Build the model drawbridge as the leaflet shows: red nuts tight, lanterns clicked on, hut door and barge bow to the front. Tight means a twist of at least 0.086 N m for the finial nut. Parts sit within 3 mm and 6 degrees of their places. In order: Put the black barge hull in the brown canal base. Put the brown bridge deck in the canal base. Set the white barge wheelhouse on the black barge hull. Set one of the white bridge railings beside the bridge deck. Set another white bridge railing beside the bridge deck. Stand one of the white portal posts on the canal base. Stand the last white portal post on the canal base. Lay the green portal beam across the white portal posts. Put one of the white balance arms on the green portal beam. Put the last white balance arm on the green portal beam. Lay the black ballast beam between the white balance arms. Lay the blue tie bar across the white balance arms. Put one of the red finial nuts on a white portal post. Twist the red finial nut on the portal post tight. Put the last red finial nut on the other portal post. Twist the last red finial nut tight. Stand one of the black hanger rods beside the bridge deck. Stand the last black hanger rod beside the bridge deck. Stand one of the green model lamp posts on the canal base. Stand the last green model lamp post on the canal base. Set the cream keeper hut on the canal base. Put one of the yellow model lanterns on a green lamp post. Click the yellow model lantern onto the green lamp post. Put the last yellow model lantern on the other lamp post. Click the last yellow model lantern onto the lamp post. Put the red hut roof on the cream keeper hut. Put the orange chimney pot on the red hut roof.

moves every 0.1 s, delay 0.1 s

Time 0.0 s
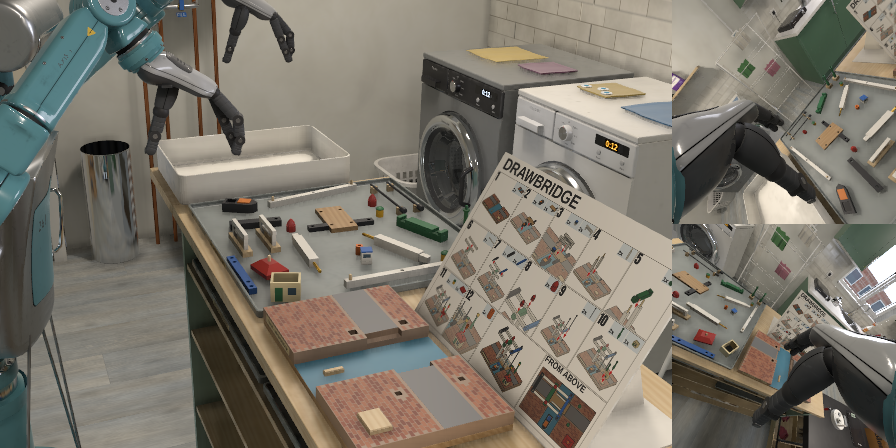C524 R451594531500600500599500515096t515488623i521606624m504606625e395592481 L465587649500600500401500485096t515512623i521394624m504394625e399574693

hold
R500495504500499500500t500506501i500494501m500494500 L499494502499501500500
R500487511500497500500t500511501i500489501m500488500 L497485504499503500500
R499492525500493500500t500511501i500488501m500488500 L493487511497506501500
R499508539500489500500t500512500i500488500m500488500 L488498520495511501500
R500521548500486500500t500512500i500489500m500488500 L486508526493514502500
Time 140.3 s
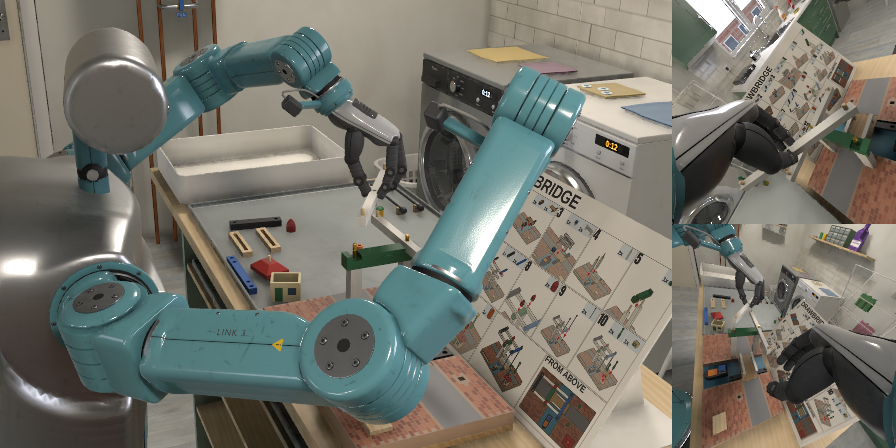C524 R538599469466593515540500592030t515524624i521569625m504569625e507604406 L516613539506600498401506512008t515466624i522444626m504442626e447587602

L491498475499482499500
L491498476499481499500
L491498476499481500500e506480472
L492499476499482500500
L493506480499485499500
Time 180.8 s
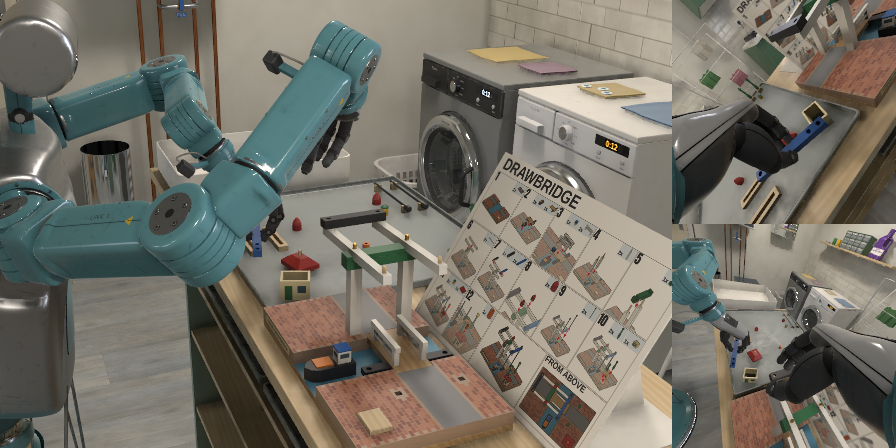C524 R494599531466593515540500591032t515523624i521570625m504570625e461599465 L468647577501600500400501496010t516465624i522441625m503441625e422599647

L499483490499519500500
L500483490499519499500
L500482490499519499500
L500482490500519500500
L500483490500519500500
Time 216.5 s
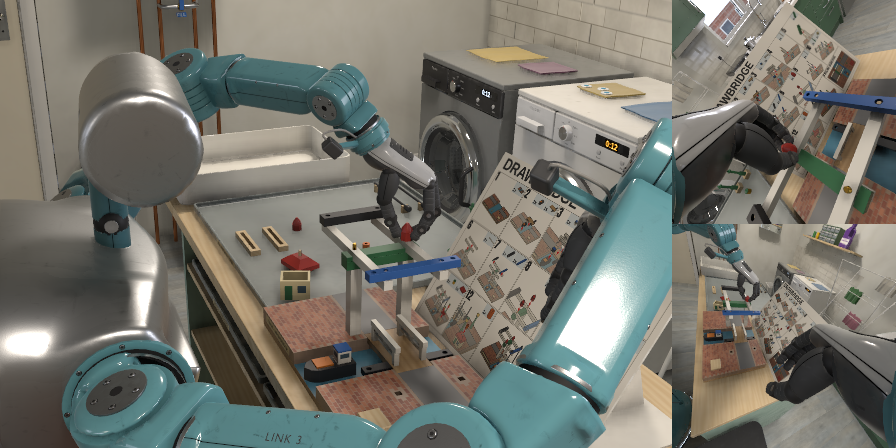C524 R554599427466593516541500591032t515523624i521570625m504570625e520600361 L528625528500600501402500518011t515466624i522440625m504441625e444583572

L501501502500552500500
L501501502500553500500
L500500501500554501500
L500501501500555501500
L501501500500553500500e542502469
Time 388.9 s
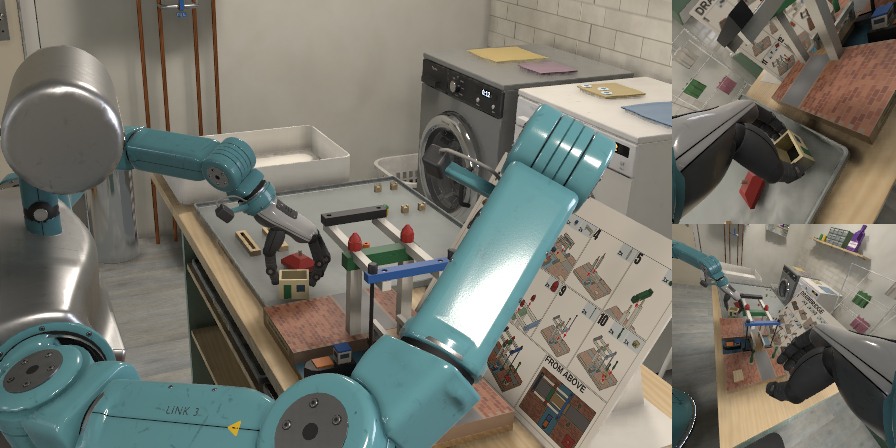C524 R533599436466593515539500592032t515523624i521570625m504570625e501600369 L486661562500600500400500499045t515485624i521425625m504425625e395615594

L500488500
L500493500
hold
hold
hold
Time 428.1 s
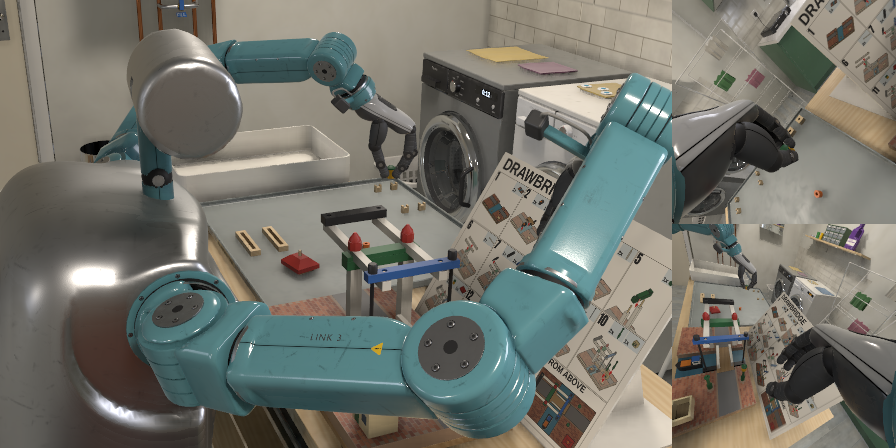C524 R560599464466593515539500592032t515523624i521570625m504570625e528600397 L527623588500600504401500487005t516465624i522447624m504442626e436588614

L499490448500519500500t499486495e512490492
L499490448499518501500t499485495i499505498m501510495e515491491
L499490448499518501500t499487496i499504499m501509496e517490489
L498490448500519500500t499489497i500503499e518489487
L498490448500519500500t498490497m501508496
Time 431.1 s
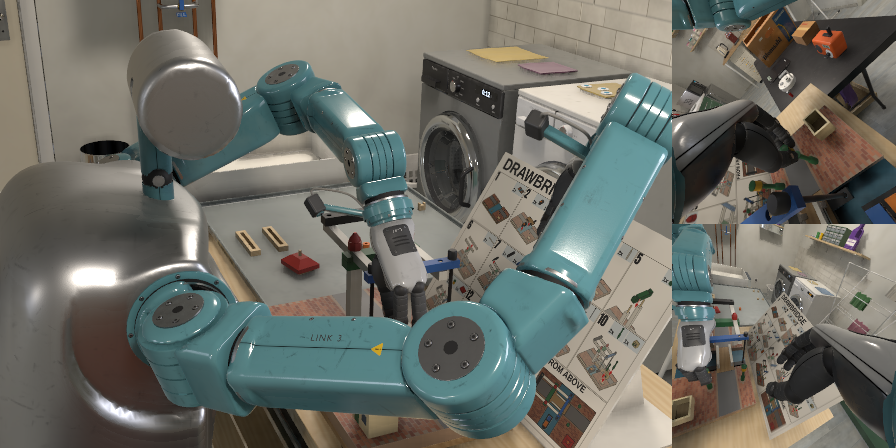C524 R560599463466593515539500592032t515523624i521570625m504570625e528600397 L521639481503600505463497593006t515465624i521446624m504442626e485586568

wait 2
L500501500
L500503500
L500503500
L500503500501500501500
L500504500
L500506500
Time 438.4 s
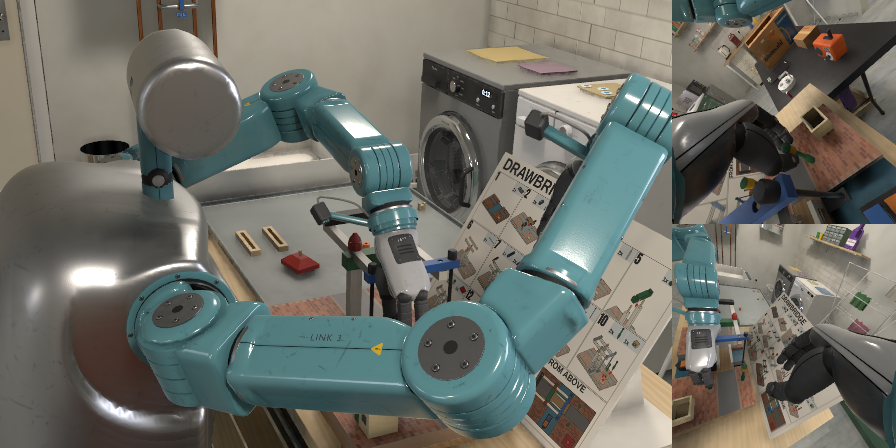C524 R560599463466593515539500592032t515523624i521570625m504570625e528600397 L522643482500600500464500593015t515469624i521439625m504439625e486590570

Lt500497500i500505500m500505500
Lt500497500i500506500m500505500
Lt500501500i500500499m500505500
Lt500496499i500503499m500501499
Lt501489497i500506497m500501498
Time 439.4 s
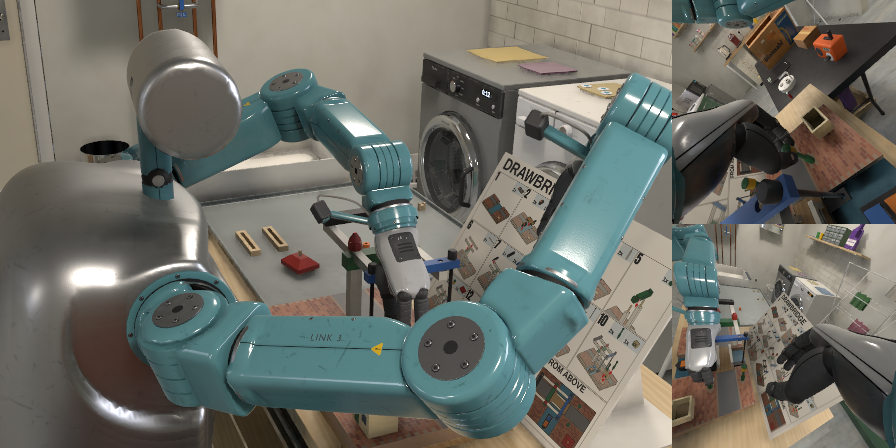C524 R560599463466593515539500592032t515523624i521570625m504570625e528600397 L522642482500600500464500593008t515466624i521443626m504443625e486590570

Lm500504498
Lt502488497
Lt502488496
Lt502487496i499508497m500504498
hold
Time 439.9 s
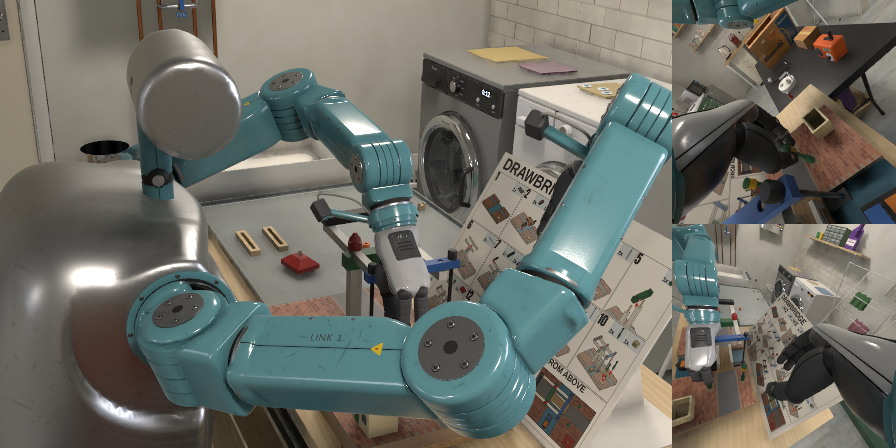C524 R560599463466593515539500592032t515523624i521570625m504570625e528600397 L522642482500600500463500593008t515466624i522444625m504444625e486590570

hold
L500502500t502487496i499509497
L500504500t501490497i499507498
L500504500t500497499i500502499m500501499
Lt500501500i500499500m500499500
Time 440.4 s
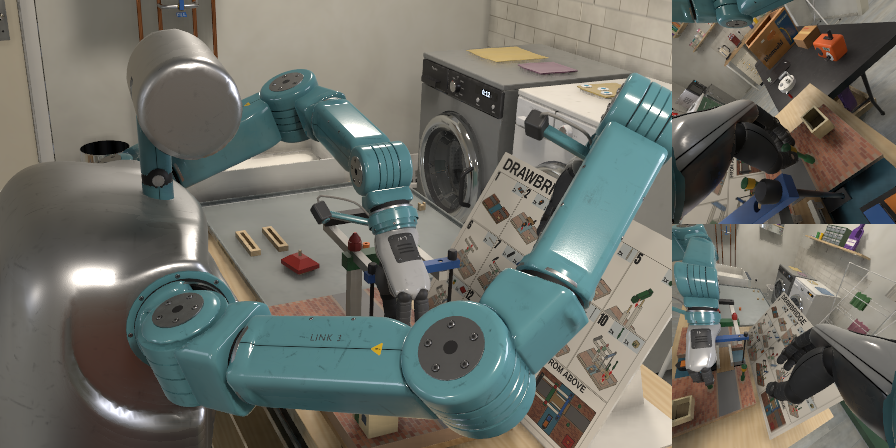C524 R560599463466593515539500592032t515523624i521570625m504570625e528600397 L522643482500600500463500593008t515466624i522443626m504444625e486590571

Lt500501500m500499500
Lt500502500i500498500m500498500
Lt500502500i500497500m500497500
Lt500505500i500493500m500493500
Lt500504500
Lt500501500i499496500
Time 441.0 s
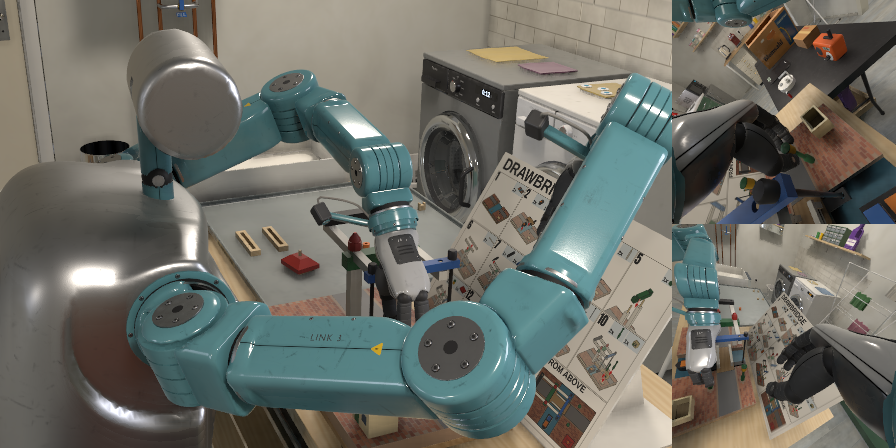C524 R560599463466593515539500592032t515523624i521570625m504570625e528600397 L522643482500600500463500593019t515471624i522438625m504438625e486590570

hold
L500498500t500501500i499497500m500497500
L500488500t500503500i500497500
L500476500
L500463500
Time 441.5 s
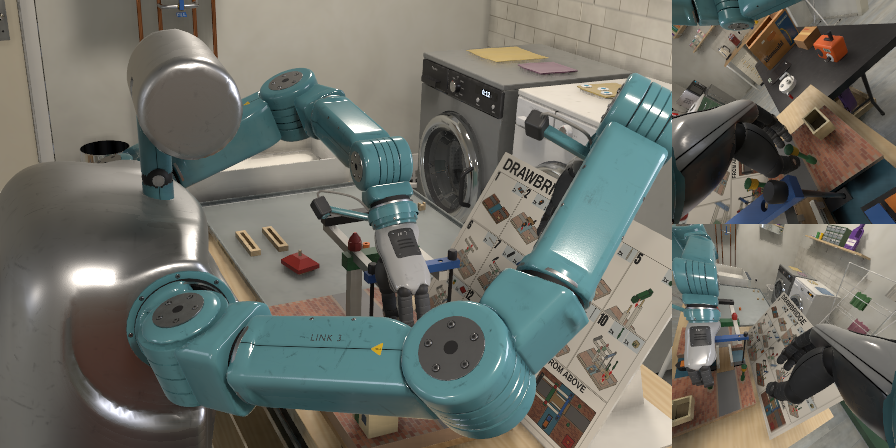C524 R560599464466593515539500592032t515523624i521570625m504570625e528600397 L522639482500600500464500593026t515473624i521433625m504433625e486590570

L500454501e492481496
L499451508
L498455518500499500500
L496469534500498500500
L494486548500497500500e481499536
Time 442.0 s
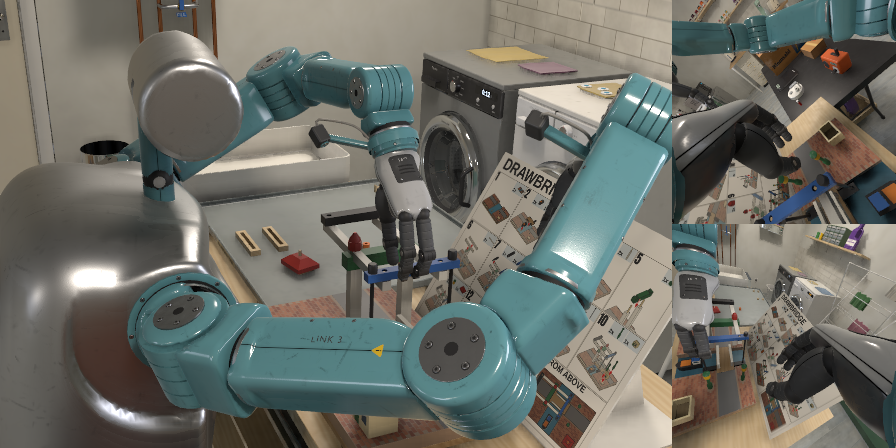C524 R560599463466593515539500592032t515523624i521570625m504570625e528600397 L522616487501600500463500593027t515474624i521432625m504432625e481581571

L494497554500497501500e477503541
L494501554500497501500
L494502554500497500500
L494502554501498500500
L493502554501498501500e474513531
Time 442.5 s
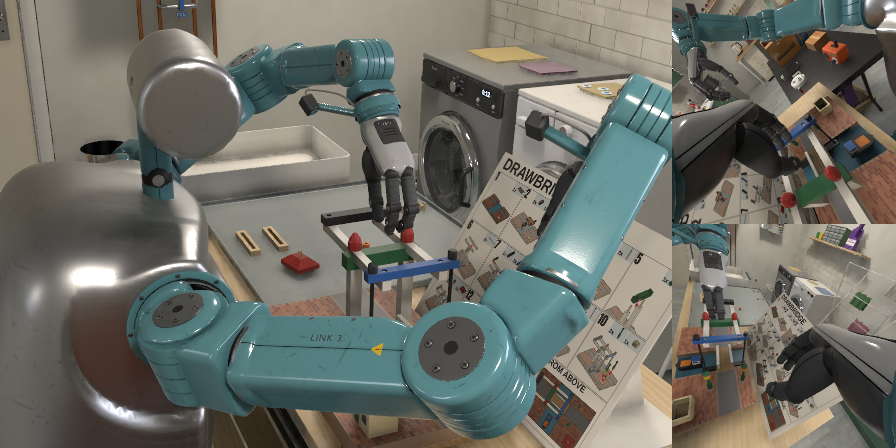C524 R561599463466593515539500592032t515523624i521570625m504570625e528600397 L519614517501600499457501590027t515474624i521432625m504432625e470585593

L494502554500497501500e471512529
L494502554500497500500e473513525
L494503554501497500500e474514522
L494502554501497501500e475511518
L493502554501497501500e474510516
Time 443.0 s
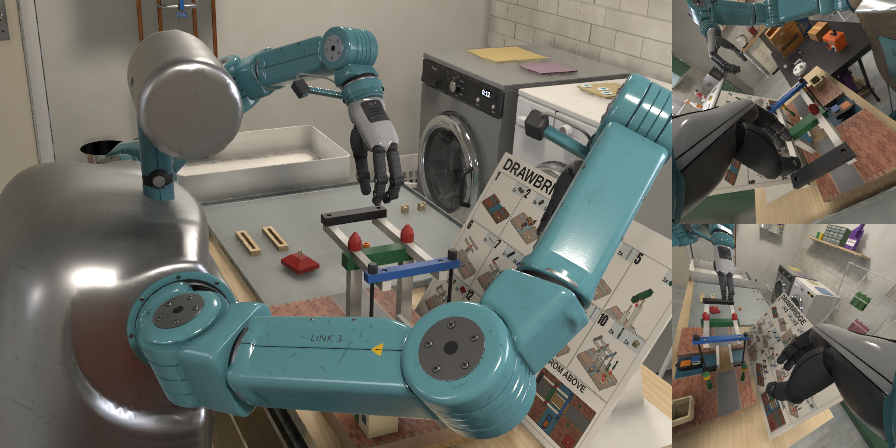C524 R560599464466593515539500592032t515523624i521570625m504570625e528600397 L516616547501600500453501588027t515474624i521432625m504432625e455592608

L493502554500497500500e475510514
L494502554500497500500e479509511
L494502554
L494502554501498501500
L494502554501497501500
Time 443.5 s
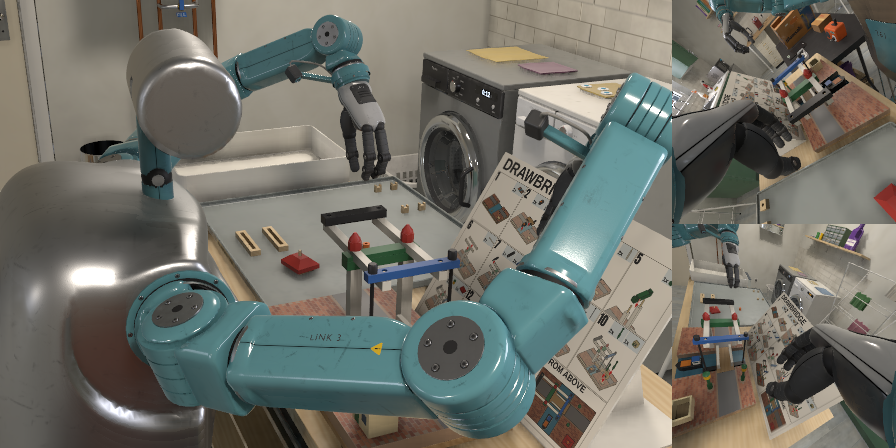C524 R560599463466593515539500592032t515523624i521570625m504570625e528600397 L513617576501600499449501586027t515474624i521432625m504432625e442598616

L494503554501497500500
L494502554501497500500e491502503
L494502554501497500500e495499502
L494503553501497500500e499499500
L494505552501497500500
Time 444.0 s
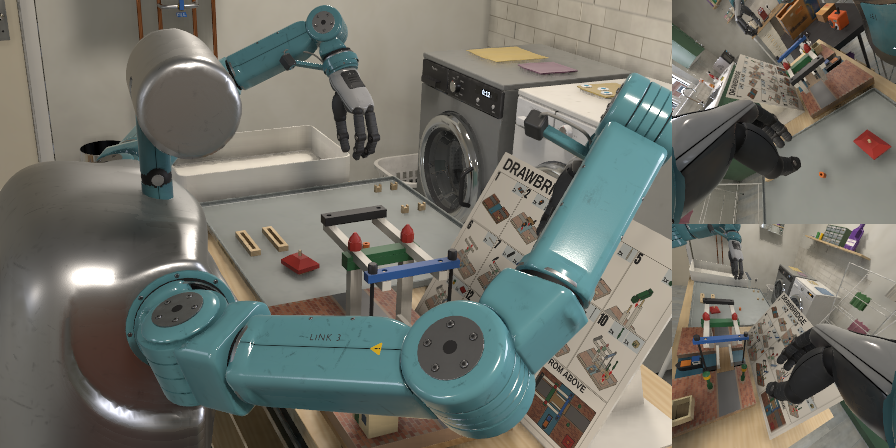C524 R560599463466593515539500592032t515523624i521570625m504570625e528600397 L510618606500600500444501583027t515474624i521432625m504432625e437601618

L495512548501497500500
L496521540
L498529528501498501500
L499533517
L500535509
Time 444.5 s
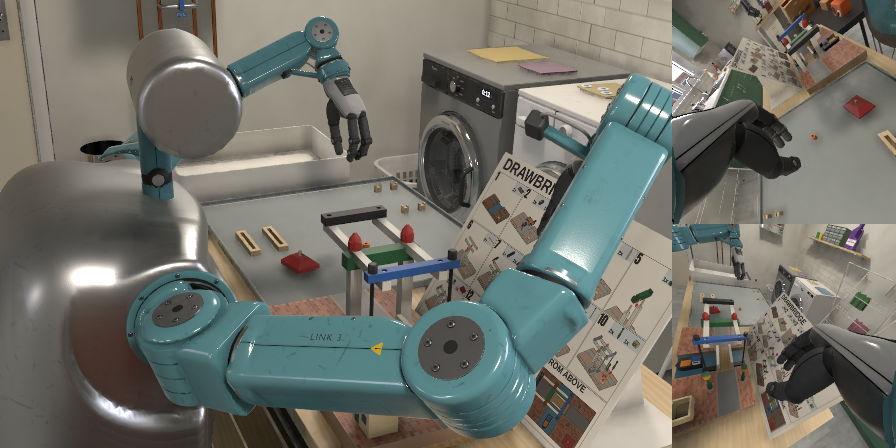C524 R560599464466593515539500592032t515523624i521570625m504570625e528600397 L508629627500600500441500580027t515474624i521432625m504432625e438604618

L500536504
L500534501e490511503
L500529500
L500516500
hold
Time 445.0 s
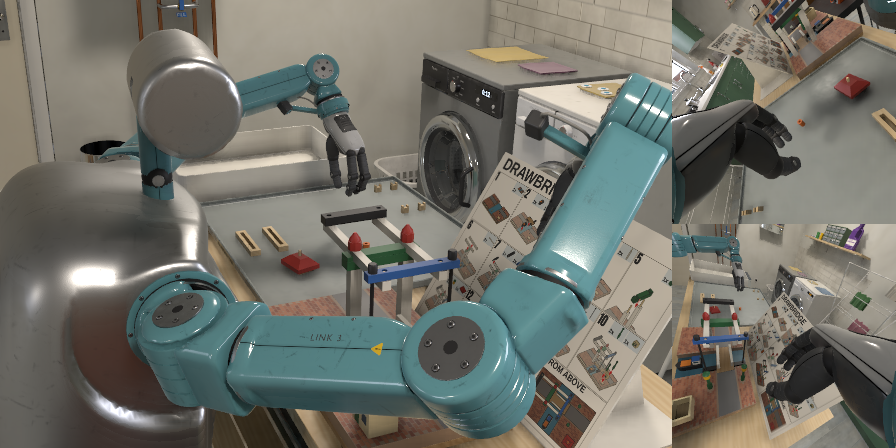C524 R560599463466593515539500592032t515523624i521570625m504570625e528600397 L508646629500600500440500580027t515474624i521432625m504432625e435611620

L500500500
hold
B499499500
B494495500
B484486500
B473477500
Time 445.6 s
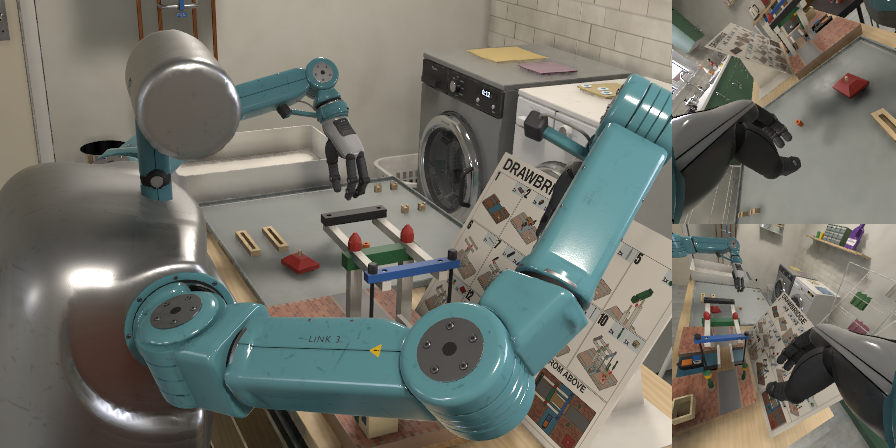C524 R560599462465593515539500592032t515523624i521570625m504570625e528600396 L507647627500600500440500580027t515474624i521432625m504432625e434612619

B464469500
B459464500
B457463500
B458464500
B463468499
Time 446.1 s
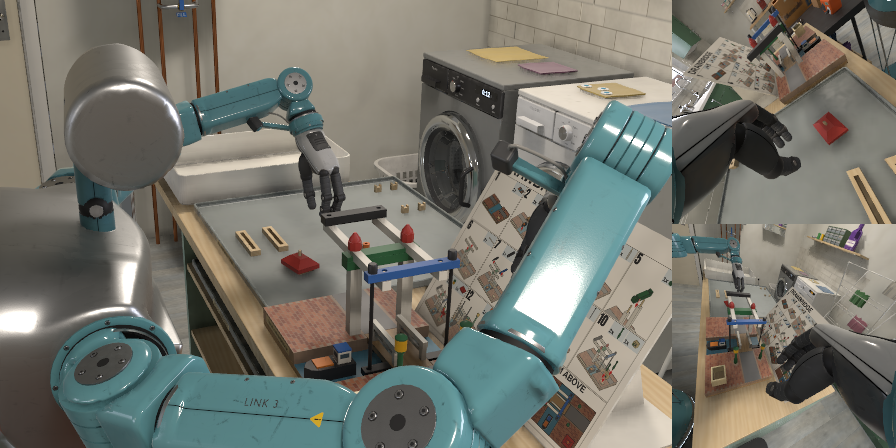C524 R546599436466593515539500592032t515523624i521570625m504570625e516600373 L494646601500600500441500580027t515474624i521432625m504432625e422612596

B470474499
B479482500
B490491501
hold
hold
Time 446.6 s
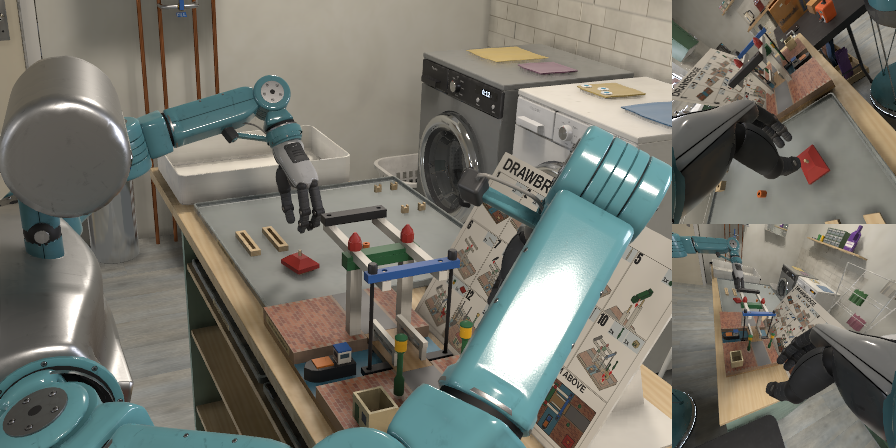C524 R539599421466593515539499592032t515523624i521570625m504570625e507600355 L486646587500600501440499580027t515474624i521432625m504432625e413612578

hold
hold
hold
hold
L500510500i500499500m500499500
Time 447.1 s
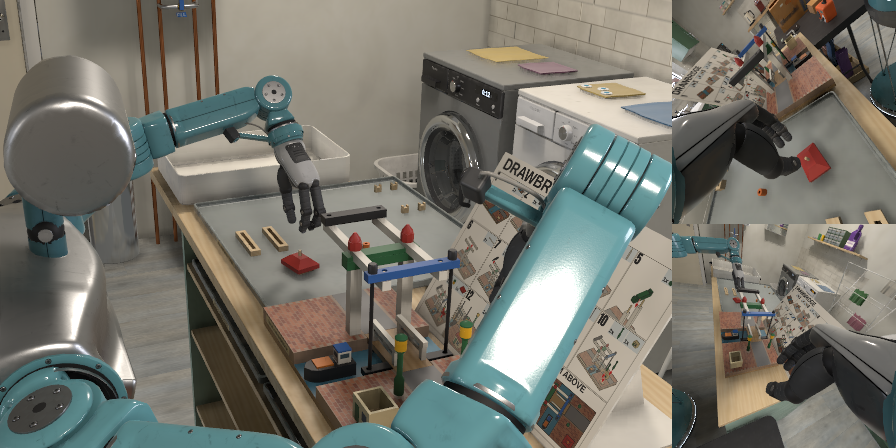C524 R539599422466593515539500592032t515523624i521570625m504570625e507600356 L486646587500600500440500580027t515474624i521432625m504432625e413612579

L500519500t500506500i500493500m500493500
L500523500t500512500i500488500m500488500
L500523500t500517500i500484500m500484500
L500519500t501516500i500485500m500485500
L500513500
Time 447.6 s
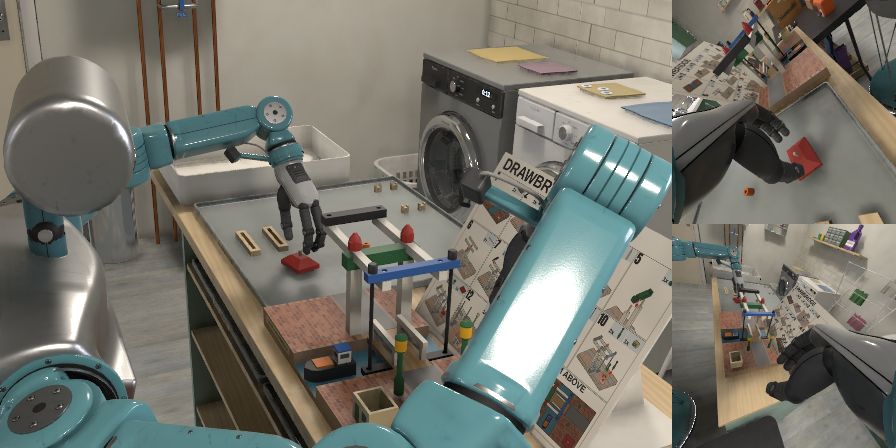C524 R539599422466593515539500592032t515523624i521570625m504570625e507600356 L486657587500600500440500580055t515488624i521418626m504418625e412615579

L500506499
hold
L500500500
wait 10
L501500501
hold
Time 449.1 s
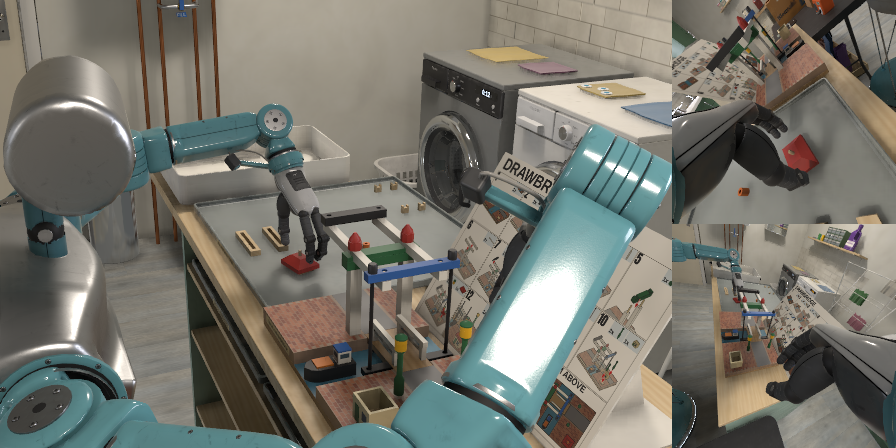C524 R539599422466593515539500592032t515523624i521570625m504570625e507600356 L486659587500600500440500580069t516495624i521411626m504411625e412616579

hold
hold
L500509500499501500500
L500517500
L500517501
L499512500
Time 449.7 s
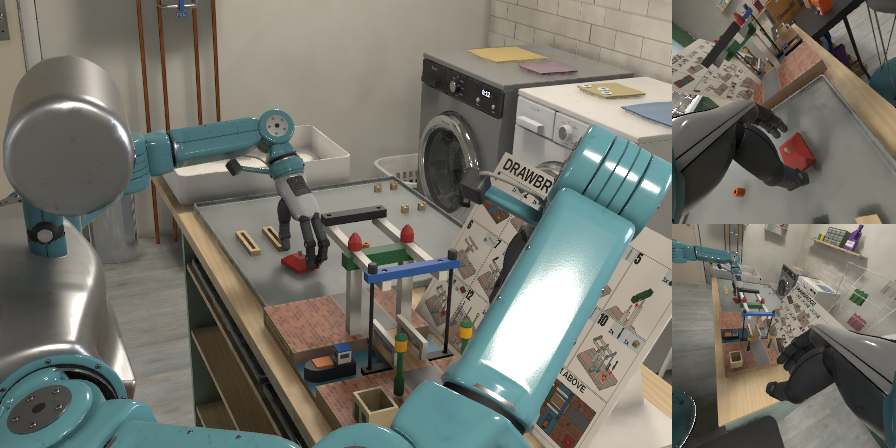C524 R539599422466593515539500592032t515523624i521570625m504570625e507600356 L487663587500600499441500581069t516495624i521411626m504411625e412618579

L499506500
L500502500
hold
Lt500496500i500502500m500503500
Lt500494500i500504500m500505500
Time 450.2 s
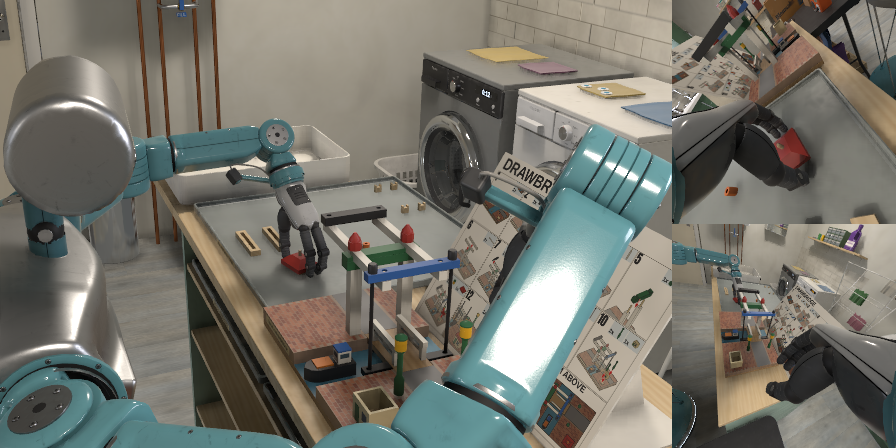C524 R539599422466593515539500592032t515523624i521570625m504570625e507600356 L486666587500600499441500581069t516495624i521411626m504411625e412619579

Lt500494500i500504500
Lt499495500i500504500m500505500
Lt499495500i500505500m500505500
Lm500505500
Lt500496500i500505500m500501500
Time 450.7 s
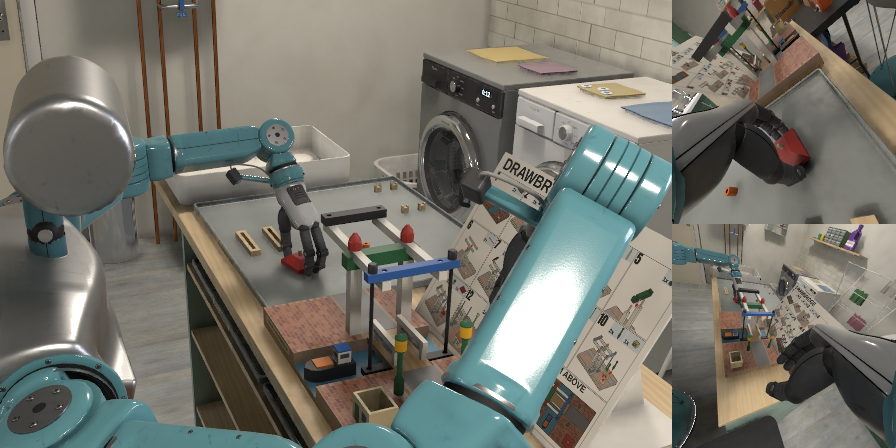C524 R539599422466593515539500592032t515523624i521570625m504570625e507600356 L486666587500600500441500581055t515488624i521418626m504419625e412619579

Lt500501500i500505500
Lt500497500i500502500m500502500
Lt501490499i500505499m500504499
Lt501481498i499509499m500506499
Lt501480497i499511498
L500499500t501480497i499512499m501508499
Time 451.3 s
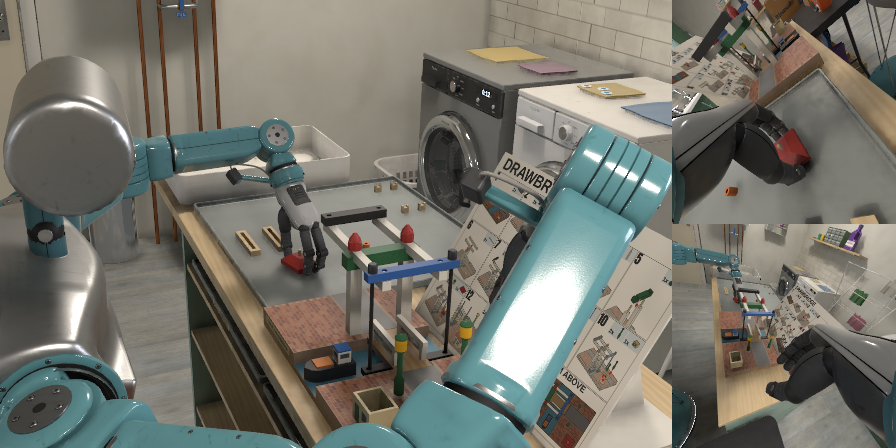C524 R539599422466593515539500592032t515523624i521570625m504570625e507600356 L487666587500600500441500581052t515487624i521420625m504420625e412619579

L500495500i500513498
L500490500
L500487500
L500488500
L500492500
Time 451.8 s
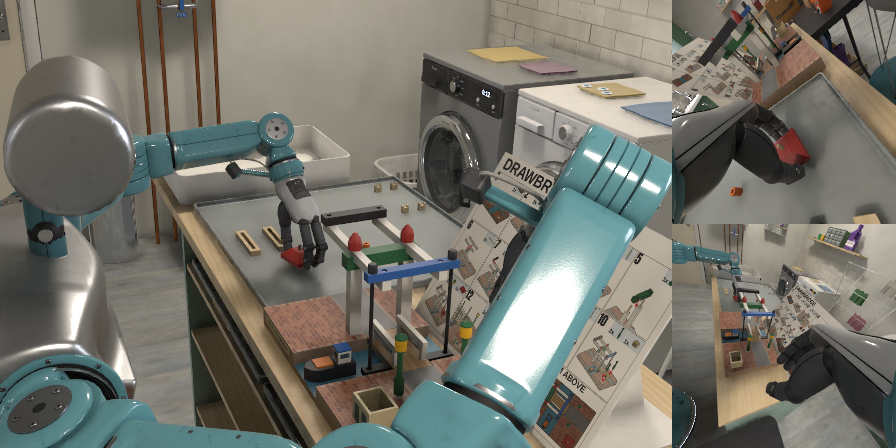C524 R539599422466593515539500592032t515523624i521570625m504570625e507600356 L486662587500600500441500581051t515486624i521421625m504420626e412618579

hold
hold
hold
hold
L499489495e498493501
L497479488500501500500e493490501
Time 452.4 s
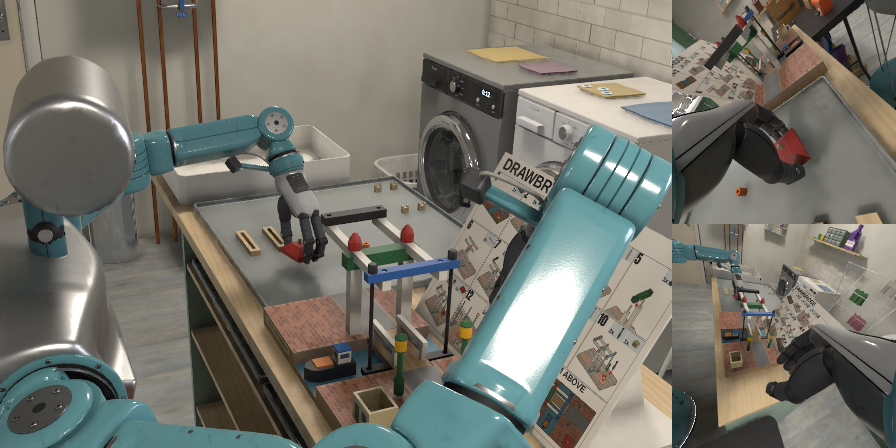C524 R539599422466593515539500592032t515523624i521570625m504570625e507600356 L486660587500600499441500581051t515486624i521421625m504420626e412617579

L492481474500502499500e481493502
L488488459500502500500
L486492451500502500500
L486494448500503500500
L485495448499503500500
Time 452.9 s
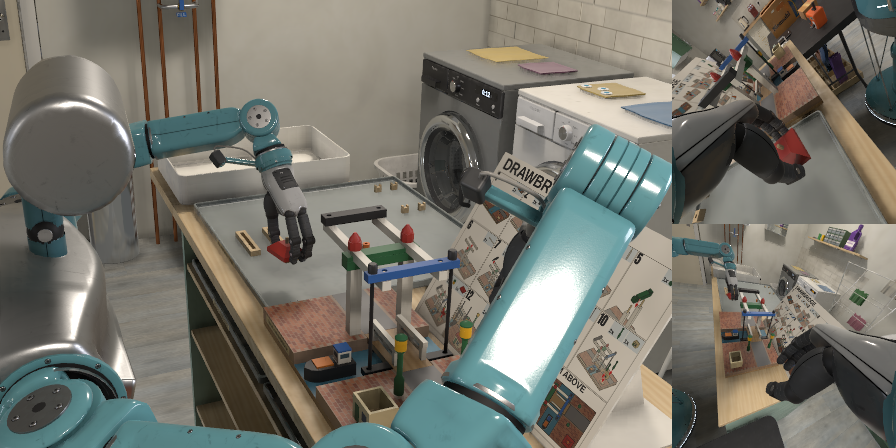C524 R539599422466593515539500592032t515523624i521570625m504570625e507600356 L481652568500600501444500583051t515486624i521421625m504420626e402614580

L486495448499503500500
L487494448499503500500
L490494447499503500500
L494494446499503500500
L498494446499503499500e513493500
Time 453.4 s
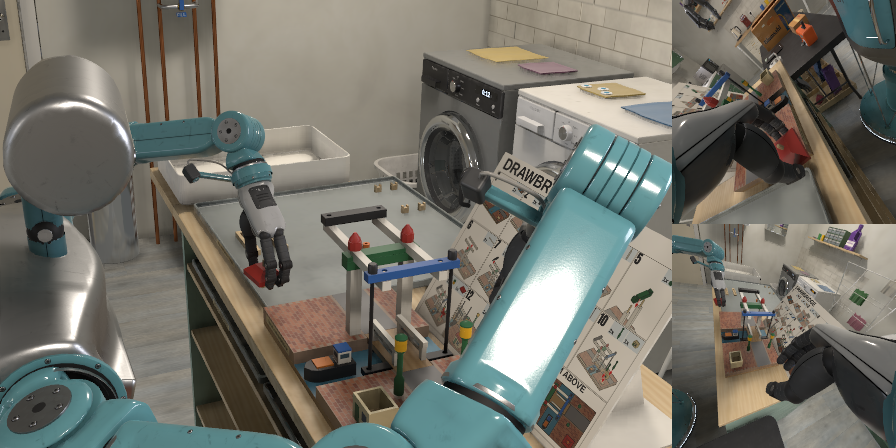C524 R539599422466593515539500592032t515523624i521570625m504570625e507600356 L474649540500600501449500586051t515486624i521421625m504420626e396614580

L504494447499503499500e524492499
L509494447499503500500e534492498
L515494448499503500500e542490495
L519494450500503500500e547487491
L524494452500503500500
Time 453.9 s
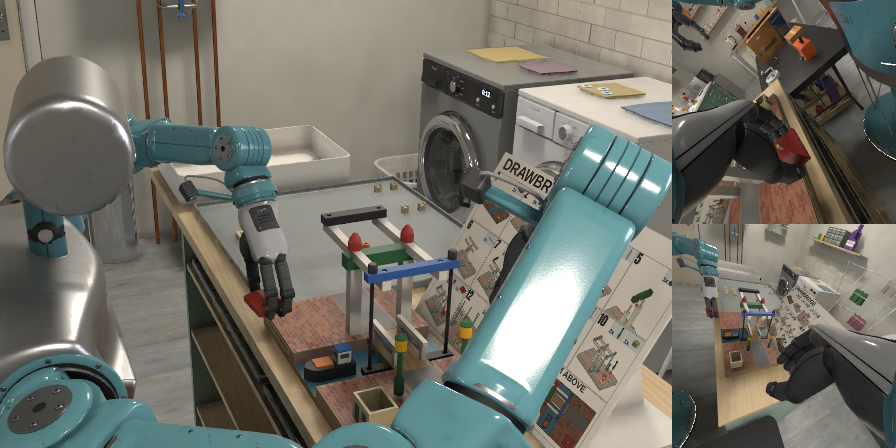C524 R539599422466593515539500592032t515523624i521570625m504570625e507600356 L478646511501600500454500589051t515486624i521421625m504420626e411610579

L528494455499503499500
L532494458499503499500
L534494459500503499500e548490473
L536495460500502499500e545489469
L537495460500502499500e542491466
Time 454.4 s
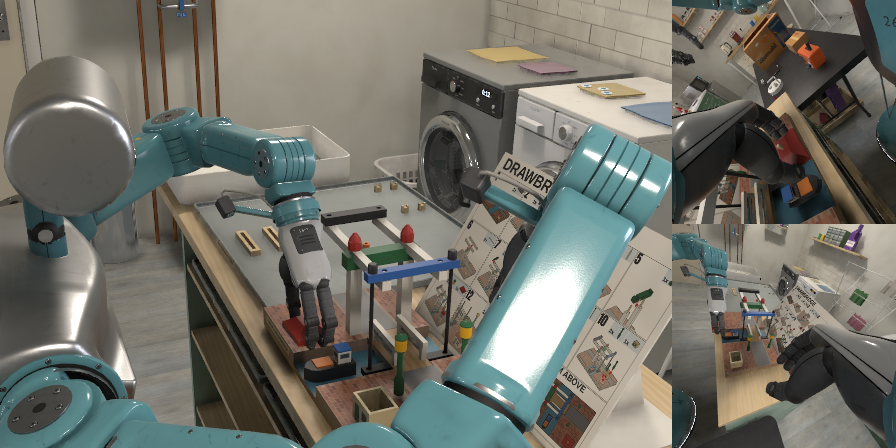C524 R539599422466593515539500592032t515523624i521570625m504570625e507600356 L493643487501600501459500591051t515486624i521421625m504420626e439604567

L537494461500503499500e539495464
L536496462500503499500e535496462
L530503468
L523511476500501499500
L513516488499501499500
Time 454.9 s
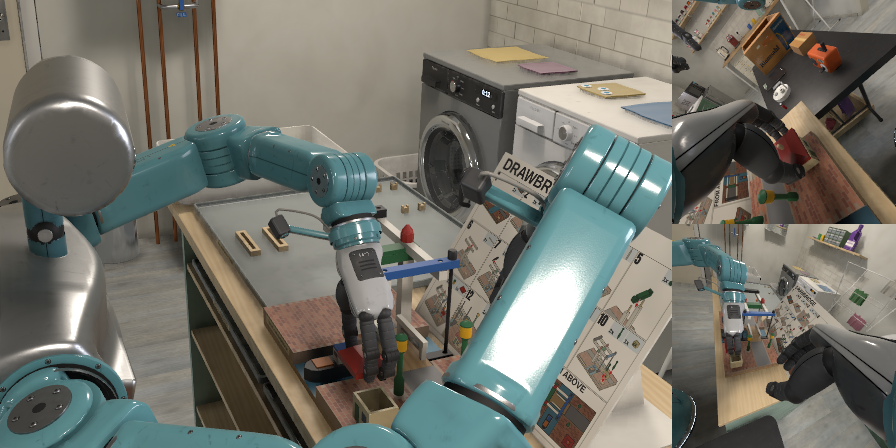C524 R539599422466593515539500592032t515523624i521570625m504570625e507600356 L511642467501600501463499593051t515486624i521421625m504420626e459601547

L505516497
L501512500
L500508500
L500505500
hold
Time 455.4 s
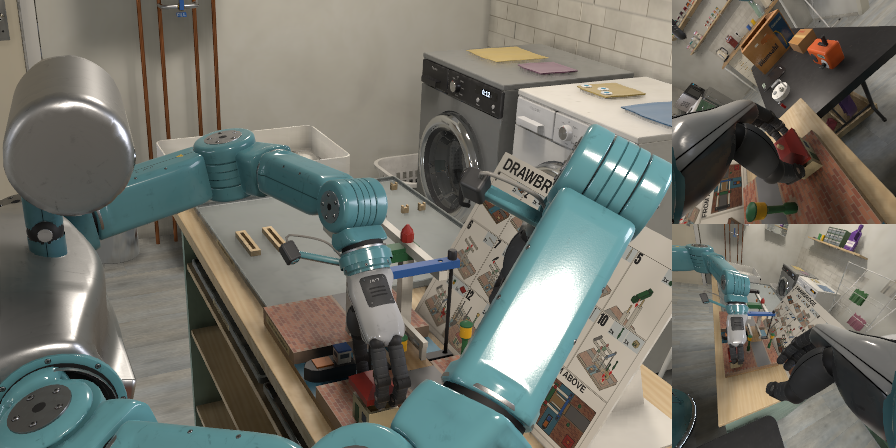C524 R539599422466593515539500592032t515523624i521570625m504570625e507600356 L513649464502600500463500593051t515486624i521421625m504420626e462606544

L500500501t502480497i500512499m499508498
hold
hold
hold
L501500501501500500500
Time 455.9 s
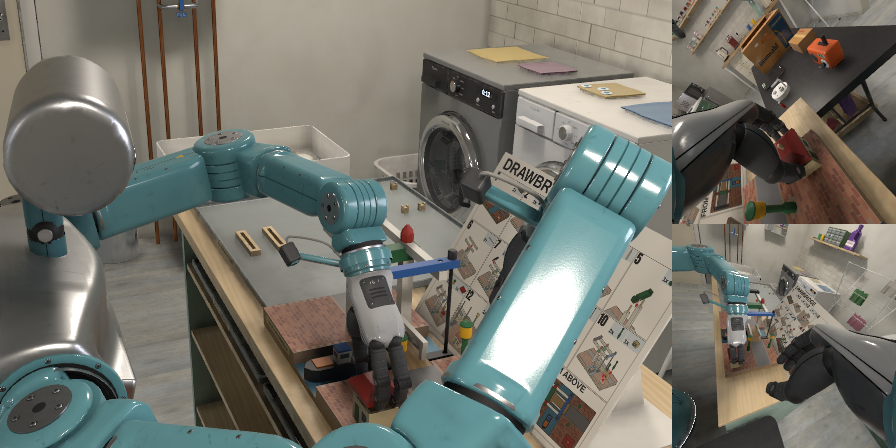C524 R539599422466593515539500592032t515523624i521570625m504570625e507600356 L513649465502600500463500593051t516486624i522421626m503421625e462606544

L502501501
L501502500
L500504499
L499505500
L500505500
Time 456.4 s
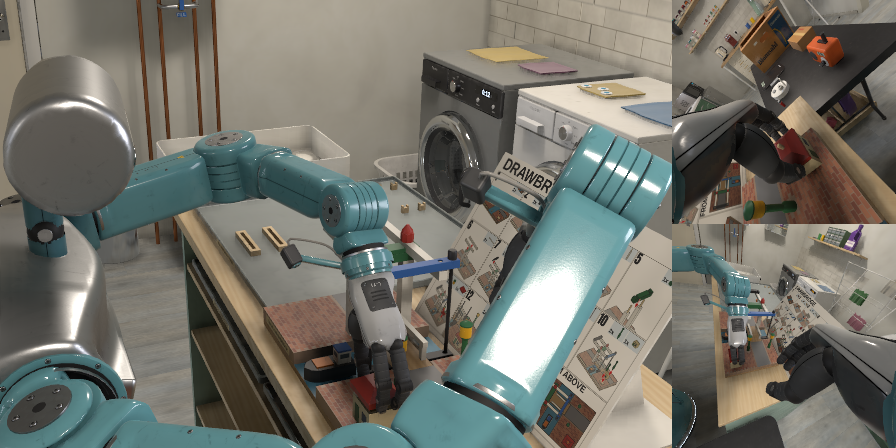C524 R539599422466593515539500592032t515523624i521570625m504570625e507600356 L514650465502600501463500593051t516486624i522421626m503421625e462606544

L500503500
L500503500
L500504500
hold
hold
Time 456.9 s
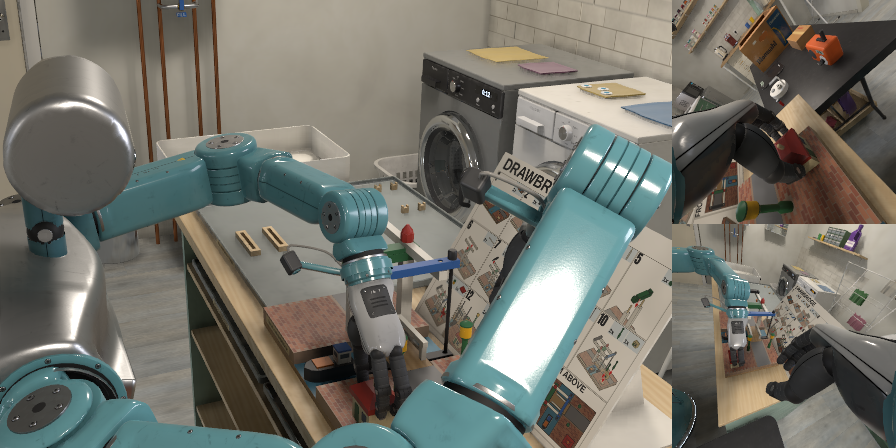C524 R539599422466593515539500592032t515523624i521570625m504570625e507600356 L514652465502600501463500593051t516486624i522421626m503421625e462607544

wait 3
Lt500490499i500506499m500504499
Lt500501500i500501500m500501500
Li500499500m500499500
Lt500501500i500498500m500498500
Lt500501500i500497500m500497500
Lt500502500i500497500m500497500
Lt500504500i500496500m500496500
Lt500503500
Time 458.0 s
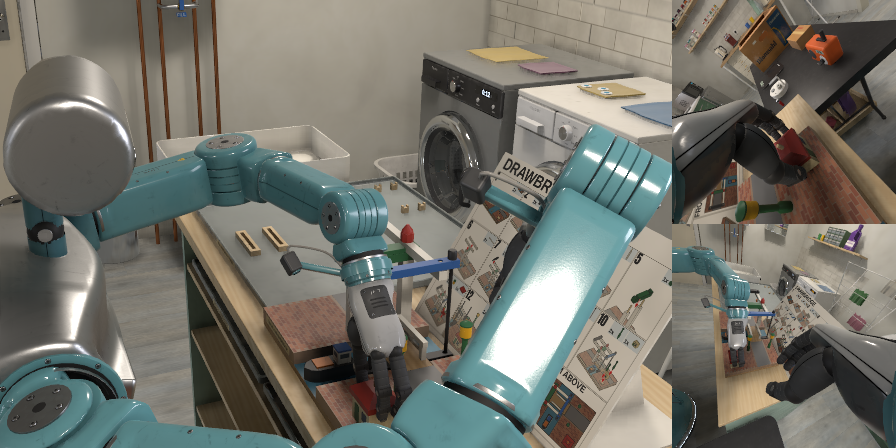C524 R539599422466593515539500592032t515523624i521570625m504570625e507600356 L514652465502600501463500593058t515490624i522417626m503417625e462607544

Lm501498500
Li499500500
L500494500t500503500i499497500m501497500
L500483500m500497500
L500474500e499485497
L500470500e499483496
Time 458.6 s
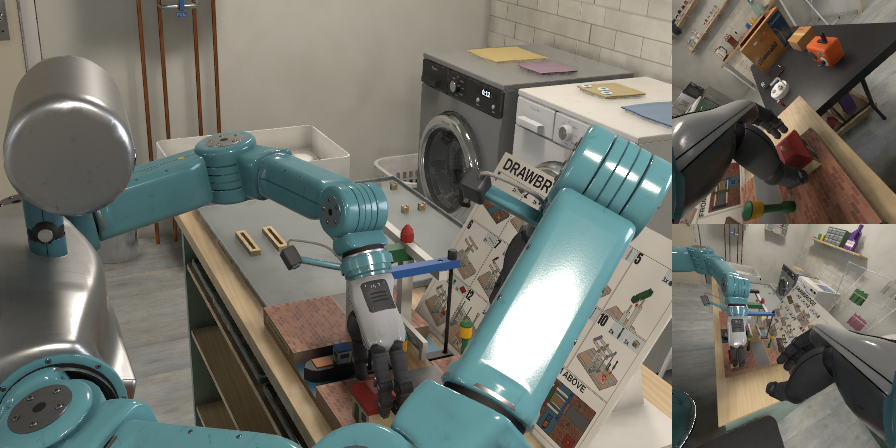C524 R539599422466593515539500592032t515523624i521570625m504570625e507600356 L514649465502600501463500593067t515494625i521413626m504413625e462606544

L500464500e499482495
L500455500e499478492
L500448500e498475490
L500446500e498475488
L500447500500500501500e498475484
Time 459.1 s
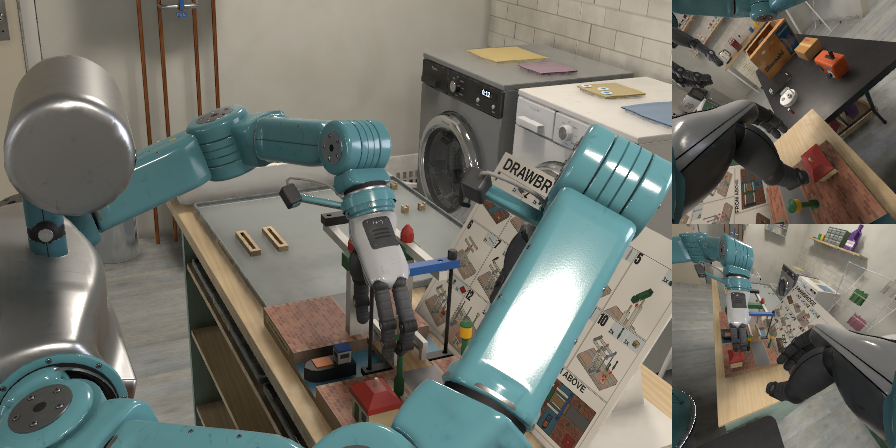C524 R539599422466593515539500592032t515523624i521570625m504570625e507600356 L514627465502600501463500593068t515495624i521412626m504412625e461595540

L500446499e498473481
L500446499e496474480
L500446500e495473477
L500447502
L500446504500499500500
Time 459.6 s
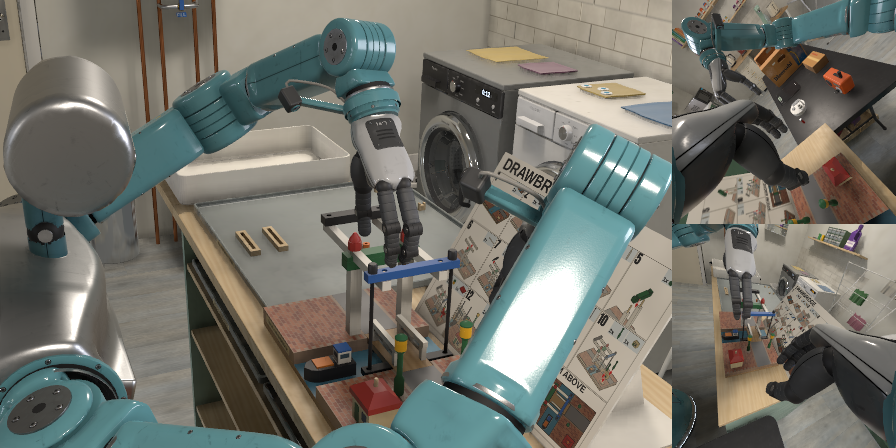C524 R539599422466593515539500592032t515523624i521570625m504570625e507600356 L514597465501600501463500593068t515495624i521412626m504412625e459580530

L500456515500496500500t500495500i500505500m500506500
L501472532500493500500t500489500i500510500m500511500
L501491546500490499500t500488500i500511500m500512500
L501509550500489500500t500489500i500511500m500512500e487506541
L501520550500489500500t500490500i500512500m500512500e485511545
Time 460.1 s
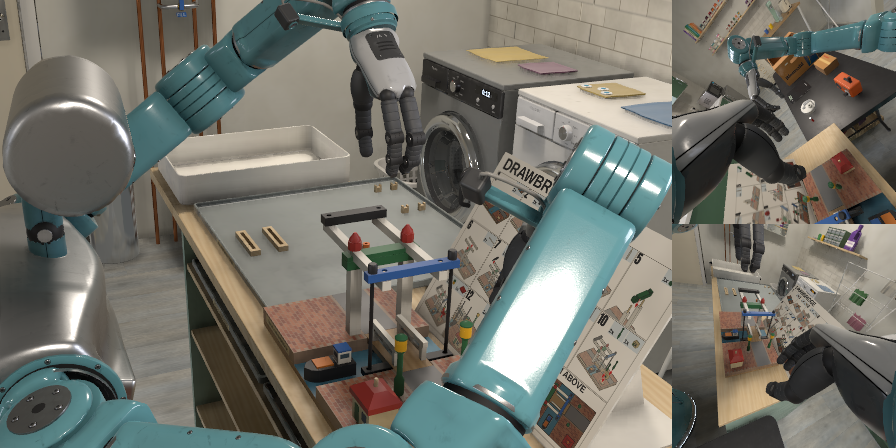C524 R539599422466593515539500592032t515523624i521570625m504570625e507600356 L514578477501600501455500589050t515486625i521421626m504421625e455573527

L500523549500489500500t500491500i500506500m500505500
L500524549500489500500t500497500i500506500m500505500
L501523549500490500500t500496500
L501523549500490501500t500498499i500504499
L500523549500489501500t500492498i500506498m500503499e482514527
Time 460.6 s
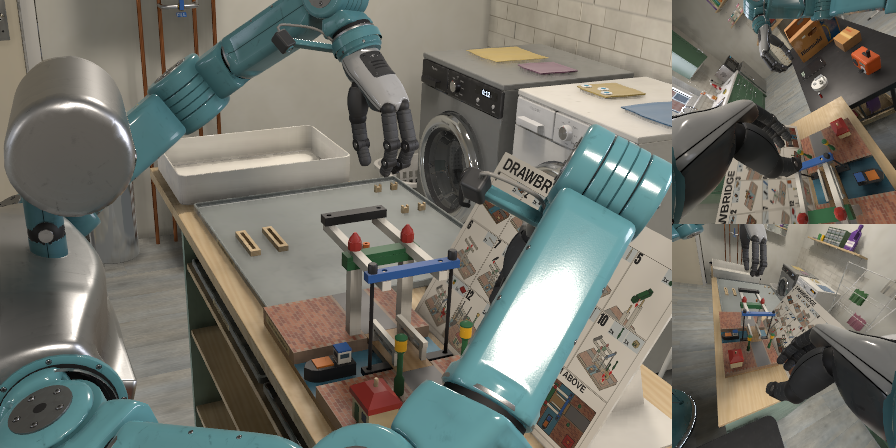C524 R539599422466593515539500592032t515523624i521570625m504570625e507600356 L515590504501600500438500578029t516476625i521432626m504433626e447581549

L500523549500489500500t500499500i501500500m500500499e481513525
L500523549500490500500i500498501m500499500e482514522
L501524549501490500500i500497501
L501523549501489500500
L500523549500489500500
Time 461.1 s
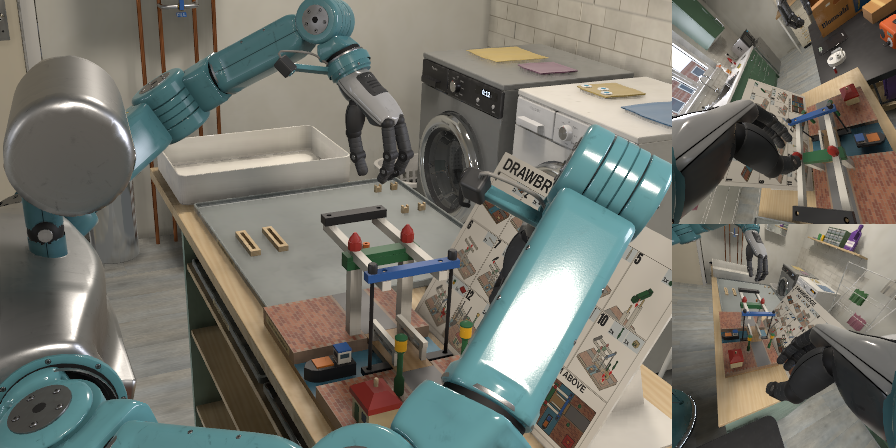C524 R539599422466593515539500592032t515523624i521570625m504570625e507600356 L515603531501600501423500564025t515473624i521433625m504433625e438589563

L500523549500489500500
L501523549500489500500e488510509
L501523548500490500500
L500522548500490500500
L500523549500489500500
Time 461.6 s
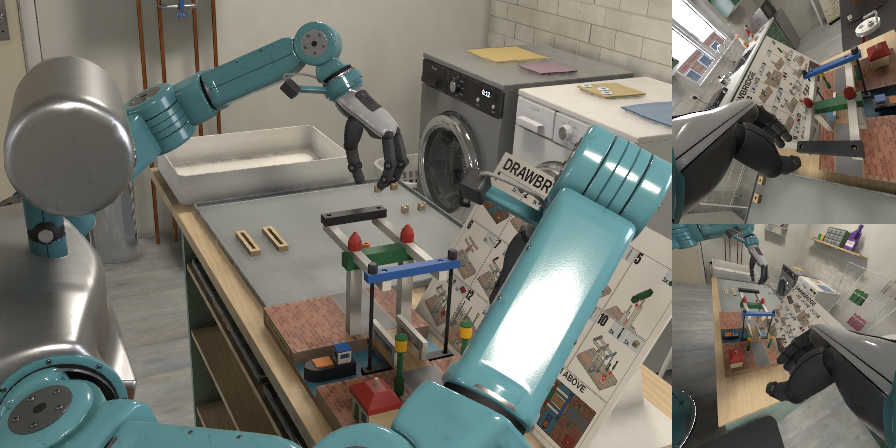C524 R539599422466593515539500592032t515523624i521570625m504570625e507600356 L516616558500600500412500547026t515473624i521433625m504433625e431596569

L501523549501489500500
L501523549501489500500
L500523548500489500500
L500523549500489500500
L501525547501490500500
